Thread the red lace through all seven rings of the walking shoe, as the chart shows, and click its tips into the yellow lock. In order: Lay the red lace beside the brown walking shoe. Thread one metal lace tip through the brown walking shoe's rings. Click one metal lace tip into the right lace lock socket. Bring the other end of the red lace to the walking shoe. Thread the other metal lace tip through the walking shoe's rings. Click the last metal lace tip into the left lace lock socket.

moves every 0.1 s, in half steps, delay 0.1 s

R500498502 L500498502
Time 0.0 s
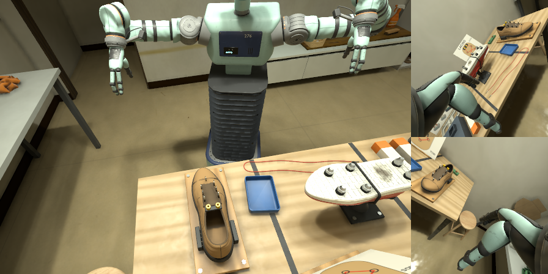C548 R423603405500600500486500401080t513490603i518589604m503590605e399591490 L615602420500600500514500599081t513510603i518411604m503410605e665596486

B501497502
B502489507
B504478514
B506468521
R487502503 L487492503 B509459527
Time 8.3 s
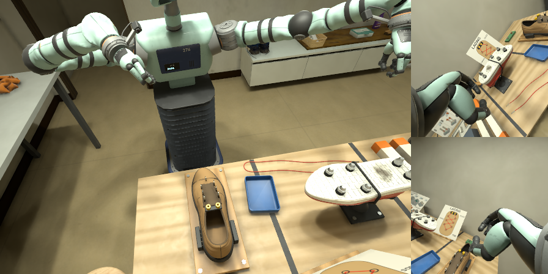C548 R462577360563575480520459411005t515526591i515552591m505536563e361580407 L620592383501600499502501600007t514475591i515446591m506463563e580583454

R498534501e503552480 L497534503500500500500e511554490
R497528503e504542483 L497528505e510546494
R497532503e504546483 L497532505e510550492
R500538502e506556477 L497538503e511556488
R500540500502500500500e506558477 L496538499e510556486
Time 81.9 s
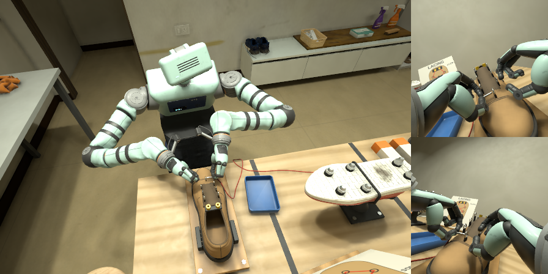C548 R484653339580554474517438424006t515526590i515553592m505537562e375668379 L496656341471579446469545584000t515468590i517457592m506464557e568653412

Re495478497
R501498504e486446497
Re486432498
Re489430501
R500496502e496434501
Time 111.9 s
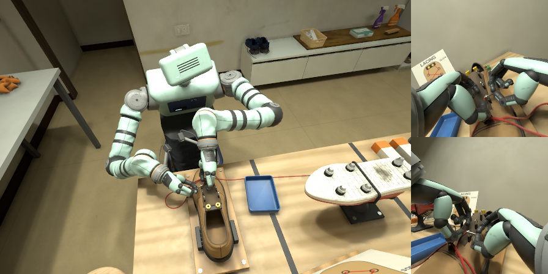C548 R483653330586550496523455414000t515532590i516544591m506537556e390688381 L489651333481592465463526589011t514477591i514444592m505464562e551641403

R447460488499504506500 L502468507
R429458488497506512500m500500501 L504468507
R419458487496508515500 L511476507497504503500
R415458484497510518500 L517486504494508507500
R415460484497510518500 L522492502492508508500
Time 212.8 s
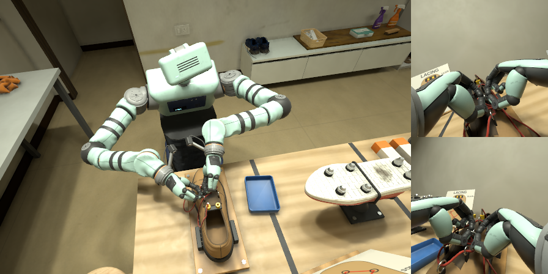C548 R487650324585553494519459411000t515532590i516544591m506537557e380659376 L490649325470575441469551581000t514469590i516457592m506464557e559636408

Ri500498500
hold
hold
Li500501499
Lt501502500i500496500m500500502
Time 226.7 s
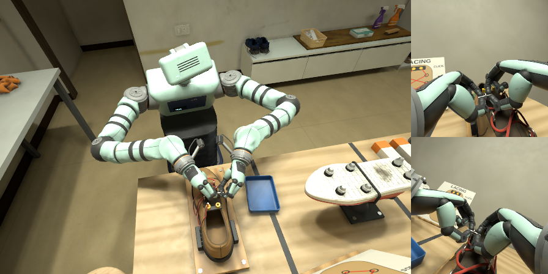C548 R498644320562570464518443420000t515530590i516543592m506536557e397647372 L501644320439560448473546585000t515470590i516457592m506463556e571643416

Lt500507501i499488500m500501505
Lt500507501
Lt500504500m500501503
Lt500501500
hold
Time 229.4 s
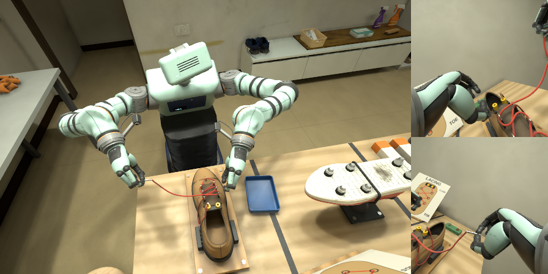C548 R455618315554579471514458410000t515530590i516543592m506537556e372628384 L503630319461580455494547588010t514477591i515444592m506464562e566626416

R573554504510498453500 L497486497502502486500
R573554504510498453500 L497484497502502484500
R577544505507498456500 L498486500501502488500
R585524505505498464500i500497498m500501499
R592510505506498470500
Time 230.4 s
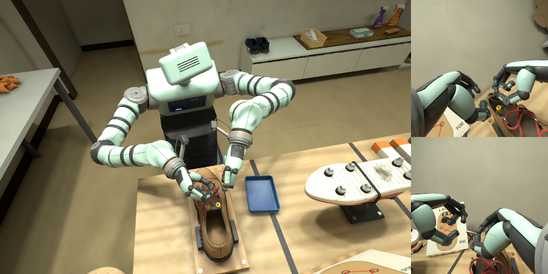C548 R497632317591536481493467406000t515530590i516543591m506537556e394653372 L503627318470585457502546589010t514477591i515444592m506464562e561622414

R501496502
hold
Rm500500501 L500498502
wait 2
L491502502t500495500i500505500
L486510498502502500500
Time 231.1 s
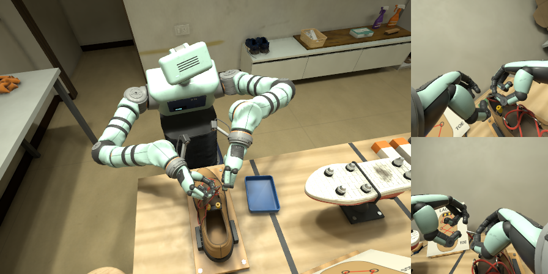C548 R497632317591535480492467406000t515530590i516543591m506537557e395653372 L503627318470585457502546589010t514477591i515444592m506464562e561622414

L484512498502504500500i500505500
L486510498501504502500i500505500
L492504500i501505500
Lt500499500i501505500
Lt500497500i501505500
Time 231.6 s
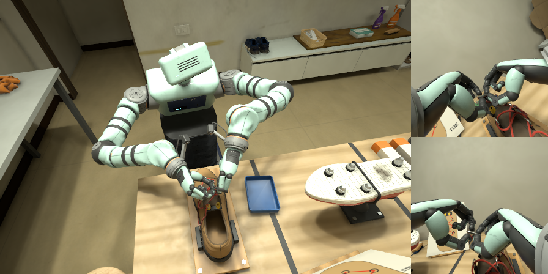C548 R497632316591535480492467406000t515530590i516543591m506537557e395653372 L499631317468585459503544590002t514472591i515452592m506464562e560624412

Lt500496499i500505499
Lt500496500i500505499
Lt500499499i500502499
Lt501497498i501504498m500500499
Lt501496497m500500497
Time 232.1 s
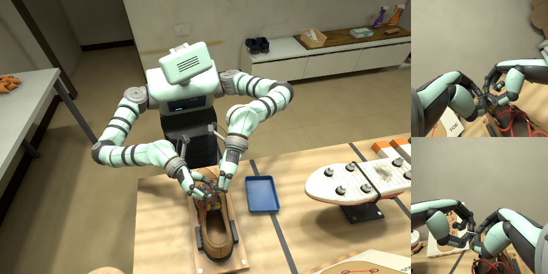C548 R497632317591535480492467406000t515530590i516543591m506537557e395653372 L499631317468585459503544590000t514469591i516456592m506464562e559624412

hold
Lm500500497
Lt500497499m500500497
hold
hold
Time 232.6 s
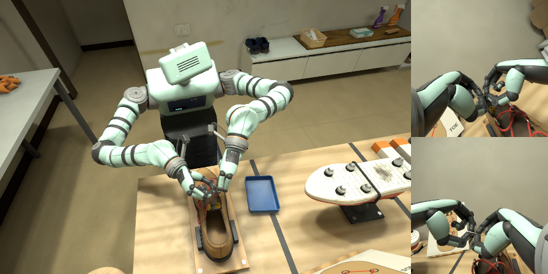C548 R497632317591535480492467406000t515530590i516543591m506537557e395653372 L499631317468585459503544590000t515469590i516456592m506464558e559624412

Ri500498499
Rt500501500i500499500
Rt500499500i500501500
hold
Rt500498500i500502500
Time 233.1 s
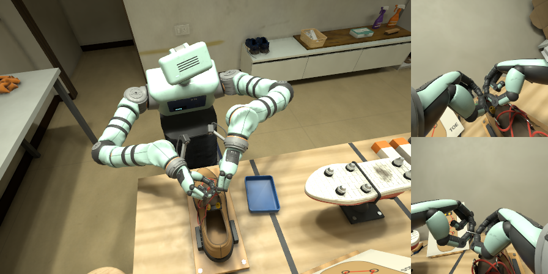C548 R497632317591535480492467406000t514530591i516543592m506537557e395653372 L499631317468585459503544590000t515469590i516456592m506464557e559624412

Rt500498500i499502500
Rt500497500i499504500
Rt500494501i499508500m500500502
Rt500494500
Rt500497500
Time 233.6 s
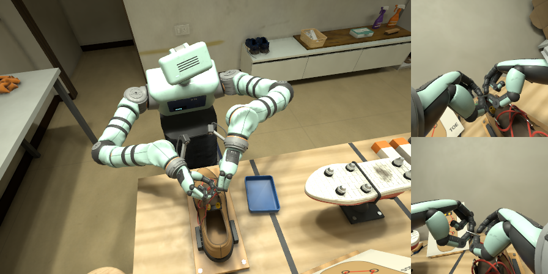C548 R497632317591535480492467406004t514526591i515548592m506537558e395653372 L499631317468585459503544590000t515469590i516457592m506464557e559624412

Rt501501499m499499503
Rt501504500m499499503
hold
R485494500502498500500t500502500
R466490495506492501500
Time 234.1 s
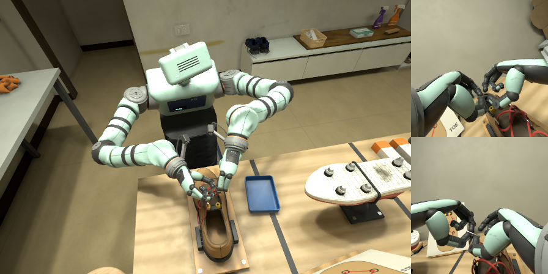C548 R497632317591536481493467406006t515526591i515553592m505536562e395653372 L499631317468585459503544590000t514469590i516457592m506464557e559624412

R451492483510482501500
R440498468516472502500
R436498459520470501500e475474508
R444502467517476496500 L498498500500502484500
R460518479514482495500 L497498495499506463500
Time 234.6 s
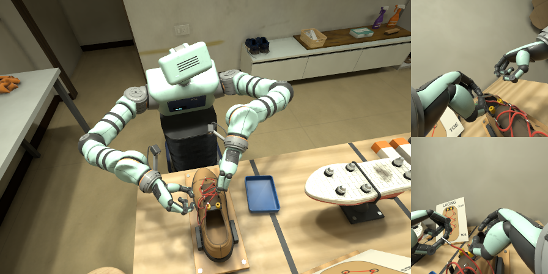C548 R482632309593537505513481403006t515526591i515553592m505536562e385646374 L499631317470586459504544590000t514469590i516457592m506464557e560624412

R470530486513490497500 L496496493498506450500
R477534494511496497500 L495498495497506448500
R480536497509500496500 L495498495497508448500
R483536496509500496500 L496498493499506448500
R488524497507500498500 L496500493499506448500e454488488
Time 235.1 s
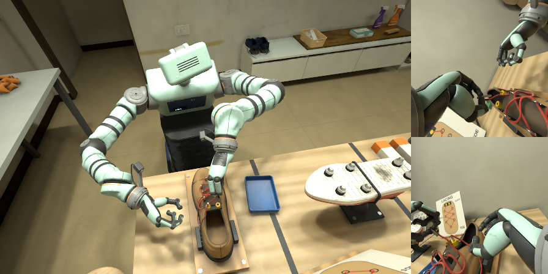C548 R475641306594532514518491402006t515526591i515553592m505536562e383653375 L500631315509590458530537588000t514469590i516457592m506464557e550620409

R496508501504500499500 L497502495499506448500
L497500495496506450500
L497500495496506450500
L499504498498506458500
L499508498499504471500
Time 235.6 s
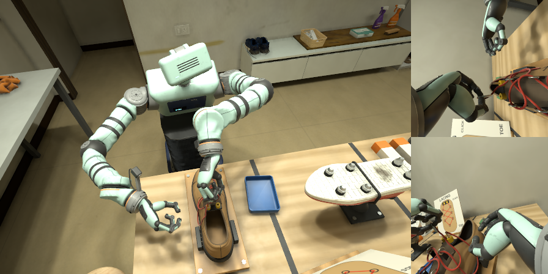C548 R474643306594531516518493402006t515526591i515553592m505536562e382655375 L500632312548575455550519585000t514469590i516457592m506464557e539616406

L500512500500502484500
L501516502
L501510504
L501502504
hold
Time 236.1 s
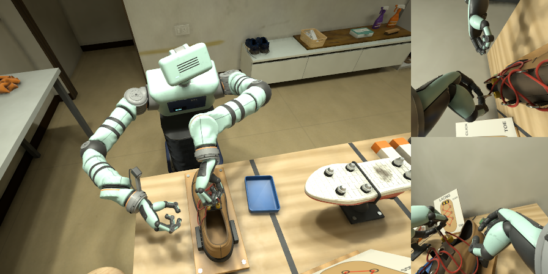C548 R474644306594531516518493402006t515526591i515553592m505536562e382655375 L500636311555570454553513584000t514469590i516457592m506464557e537618405

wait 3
R503496505
L503496505
R503494505
hold
hold
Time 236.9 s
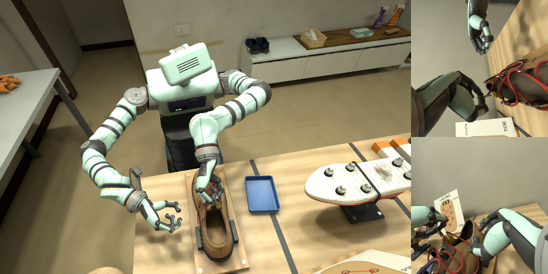C548 R474643306594531516518493402006t515526591i515553592m505536562e382655375 L500636311555570454553514584000t514469590i516457592m506464557e538618405

hold
L502500500496500501500
L502502500491500502500
L504502501
L503498503498500501500
L501500502
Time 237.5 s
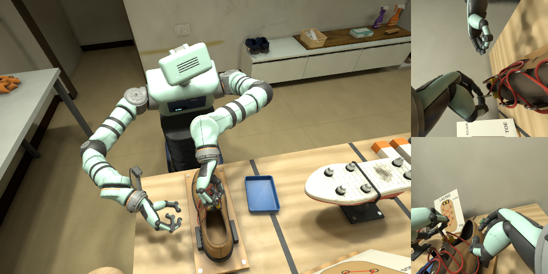C548 R474643306594531516518493402006t515526591i515553592m505536562e382655375 L500636311554569452553517583000t514469590i516457592m506464557e539618405

L501504502
L501506502
L501506504
L501506504e496502499
L501506502
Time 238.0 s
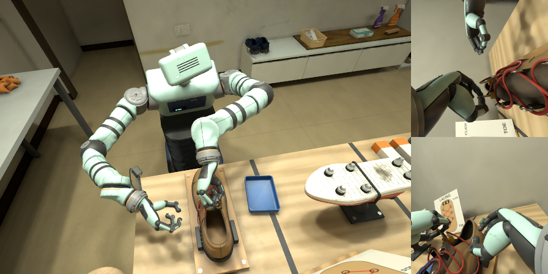C548 R474643306594531516518493402006t515526591i515553592m505536562e382655375 L500638311554569451553518583000t514469590i516457592m506464557e540619405

L501502504
hold
hold
hold
hold
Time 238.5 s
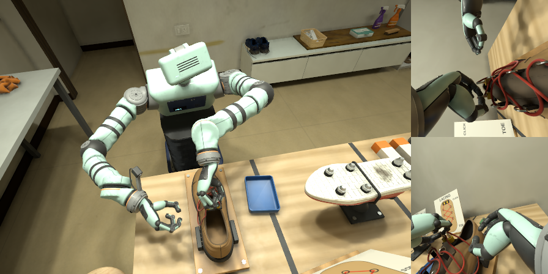C548 R474643306594531516518493402006t515526591i515553592m505536562e382655375 L500640311554569451553518583000t514469590i516457592m506464557e540619406

hold
hold
hold
Lt501493497i501507496
Lt502488494i502512492m500499499
Lt502485491i503514489m500499498
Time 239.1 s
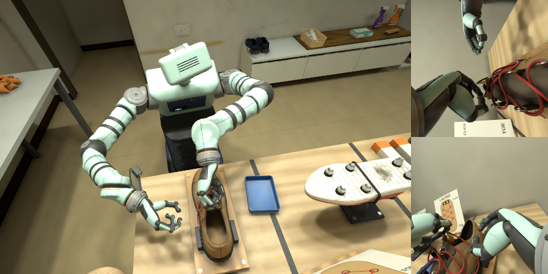C548 R474643306594531516518493402006t515526591i515553592m505536562e382655375 L500640311554569451553518583000t514469590i516457592m506464557e540619406

L501498502i503514489
L501500502t503485491m500500498
L501502504m500500498
L501504504
L501506504
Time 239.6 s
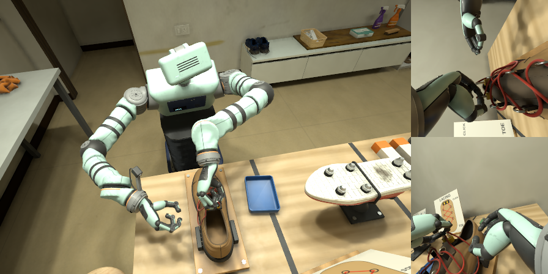C548 R474643306594531516518493402006t515526591i515553592m505536562e382655375 L500640311554569451553518583000t513467590i516458591m506463554e540619405

L501508502
L501510502
L501512502
L501512502
L501512502
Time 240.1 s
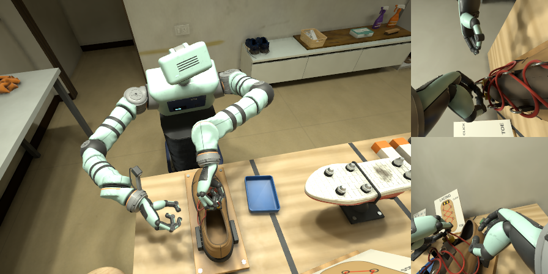C548 R474643306594531516518493402006t515526591i515553592m505536562e382655375 L500641311554568451553518583000t512467589i516458591m506463553e540619405

hold
L501506502
L501502502
hold
hold
L501506502
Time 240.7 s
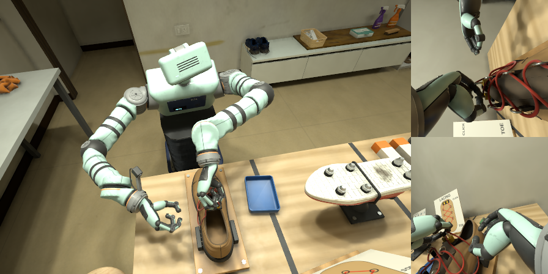C548 R474643306594531516518493402006t515526591i515553592m505536562e382655375 L500641311554569451553518583000t512467589i516457591m506463553e540619405

R501496502 L501508502
L501512502
L501514502
hold
hold
L501510502
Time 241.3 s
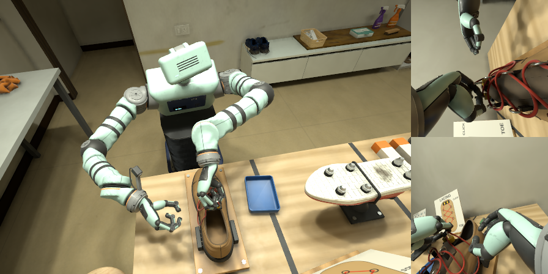C548 R474643306594531516518493402006t515526591i515553592m505536562e382655375 L500641311554569451552518583000t512466589i516457591m506463553e540620405

L501506502
hold
L501506502
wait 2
L501508502
L501512502
L501514502
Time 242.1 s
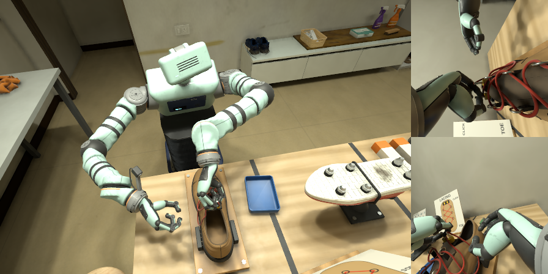C548 R474643306594531516518493402006t515526591i515553592m505536562e382655375 L500641311554569451553518583000t512466589i516457591m506463553e540620405

L501516502
L501518502
L502520500
L502520500
hold
L502514500
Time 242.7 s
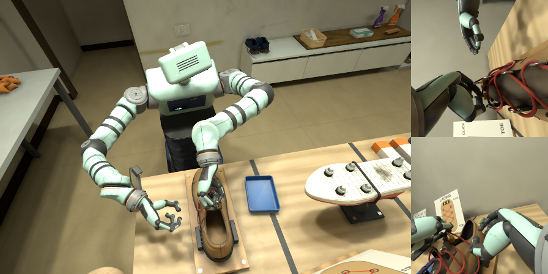C548 R474643306594531516518493402006t515526591i515553592m505536562e382655375 L500641311554568451552519583000t511466588i516457591m506463553e540620405

L502508500
hold
hold
L501508502
hold
Lt505488494i503514491
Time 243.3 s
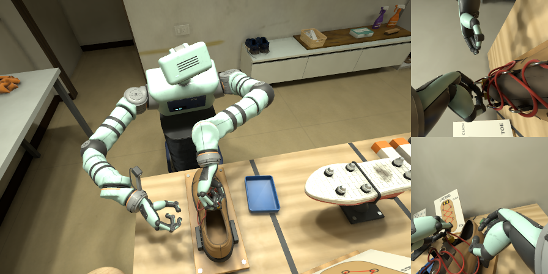C548 R474643306594531516518493402006t515526591i515553592m505536562e382655375 L500641311554569451553518583000t512466588i516457590m506463553e540620405

L501506502t504492496i502509494m500500502
L501504502t503500500i500499499m500500505
L501502502t503506502i499492501m499501508
L501500502t503507502i499491501
L502498500t503507502i499492502
L501496502i499497501m500500502
